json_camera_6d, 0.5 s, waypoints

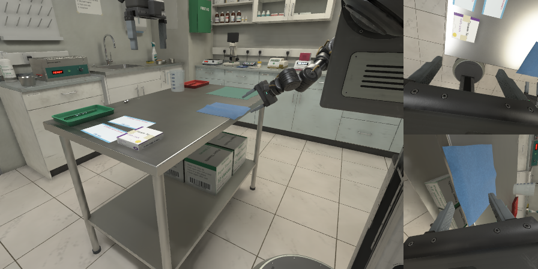R 228 -151 1021, -67 38 63, -51 -86 -2, 70. L -159 -273 646, 0 92 40, 54 -34 77, 110. Camera 1191, 0 -91 -40
{"right": {"position": [0.228, -0.151, 1.021], "rotation": [-0.536, 0.331, -0.776, -0.507, -0.862, -0.017], "gripper": 0.070}, "left": {"position": [-0.159, -0.273, 0.646], "rotation": [-0.843, -0.215, 0.494, 0.538, -0.341, 0.771], "gripper": 0.110}}

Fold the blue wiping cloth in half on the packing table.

{"right": {"position": [0.241, -0.107, 1.037], "rotation": [-0.536, 0.342, -0.772, -0.451, -0.889, -0.081], "gripper": 0.070}, "left": {"position": [-0.159, -0.273, 0.647], "rotation": [-0.842, -0.216, 0.494, 0.539, -0.341, 0.770], "gripper": 0.110}}
